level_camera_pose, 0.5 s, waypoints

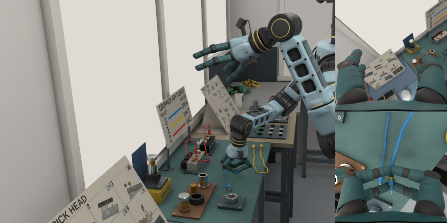R 230 684 1432, -10 98 18, 99 8 13, 0, tips 19 -6 109, 19 7 110, -19 10 108, -19 -10 108. L 119 179 1041, -72 48 50, 68 41 61, 112, tips 19 66 131, 19 -66 131, -19 -66 131, -19 66 131. Base. Camera 737, -2 27 96, 100 7 0
R557671608490598518599508513000t500500500i500500500m500500500r500500500 L530545510428548550568541561112t500500500i500500500m500500500r500500500 B500500500

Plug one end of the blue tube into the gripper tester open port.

R548664646455571554587519546000t500509493i500486489m500490492r500511492 L530545510427548549568541561112
